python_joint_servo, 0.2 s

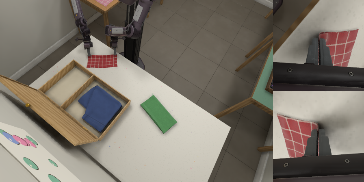R joints 31 42 -89 82 -10 -20 -33, 408 -132 24, 35 32 -88, -65 -59 -47, 2. L joints 34 3 -110 72 -67 -72 121, 243 46 25, 35 32 -88, 64 60 47, 2. Torso joints 943. Base. Camera 937 681 1208, -39 -19 -90, -59 80 9
right.servo_j([0.536, 0.737, -1.553, 1.429, -0.176, -0.357, -0.574])
right.gripper.move(0.002)
left.servo_j([0.591, 0.060, -1.920, 1.256, -1.163, -1.262, 2.114])
left.gripper.move(0.002)
torso.move(0.943)
base.move(0.000, 0.000, 0.000)

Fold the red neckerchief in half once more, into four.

right.servo_j([0.538, 0.736, -1.552, 1.427, -0.185, -0.362, -0.572])
right.gripper.move(0.008)
left.servo_j([0.596, 0.065, -1.926, 1.265, -1.153, -1.253, 2.111])
left.gripper.move(0.012)
